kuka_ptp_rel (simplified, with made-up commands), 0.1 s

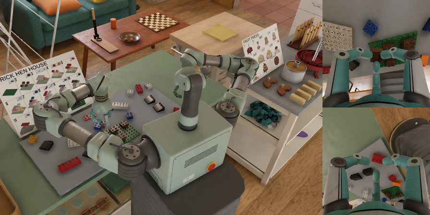R joints 95 64 -86 122 -124 118 72, 402 -315 953, 0 0 -100, -59 81 0, 32, tips 0 -24 133, 21 12 133, -20 12 132. L joints 96 32 -94 107 -120 106 -25, 471 119 927, 1 0 -100, 40 -92 0, 22, tips 0 19 133, 16 -9 133, -17 -9 133. Torso joints 318. Base. Camera -544 549 1965, 61 -46 -65, -56 -82 6

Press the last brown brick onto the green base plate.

L: PTP_REL {A1 -0.70, A2 -2.64, A3 0.76, A4 0.98, A5 -0.71, A6 0.57, A7 5.63}
L: GRIP(7.7)
